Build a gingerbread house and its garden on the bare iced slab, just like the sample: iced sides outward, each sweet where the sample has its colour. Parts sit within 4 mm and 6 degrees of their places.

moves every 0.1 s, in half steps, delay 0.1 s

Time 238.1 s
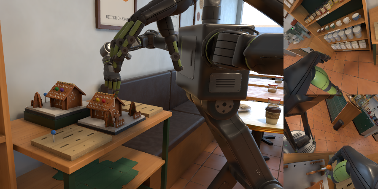C513 R473568535494600507537509408007t515530624i516558625m506545563r490543557l478541552e518502600 L501512364501600500599500513096t515512623i521394624m504394625r487393622l472396602e583505341

R563568520504484498500
R534566510502490499500
R513556505502494499500
R504540503
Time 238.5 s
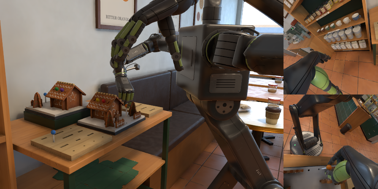C513 R482582538494599509546510412007t515530624i516558625m506545563r490543557l478541552e520505601 L502512364500600500599500513096t515512623i521394624m504394625r487393622l472396602e583505341

R500520500
hold
hold
hold
hold
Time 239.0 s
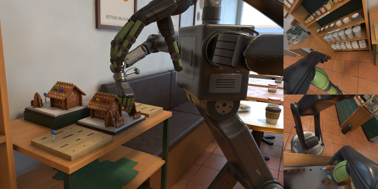C513 R482585538494599509546511412007t515530624i516558625m506545563r490543557l478541552e519506601 L501512364500600500599500513096t515512623i521394624m504394625r487393622l472396602e583505341

hold
R500498500
R499498498
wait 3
R501502502
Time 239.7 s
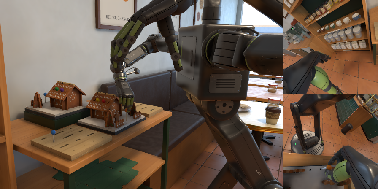C513 R482585538494599509546511412007t515530624i516558625m506545563r490543557l478541552e519506601 L501512364500600500599500513096t515512623i521394624m504394625r487393622l472396602e583505341

R501506502498500501500
R500508500
R500508500
R500508500
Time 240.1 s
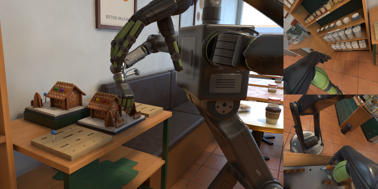C513 R482587538494599508546510412007t515530624i516558625m506545563r490543557l478541552e519506600 L501512364500600500599500513096t515512623i521394624m504394625r487393622l472396602e583505341

R502508499
R503506501
hold
hold
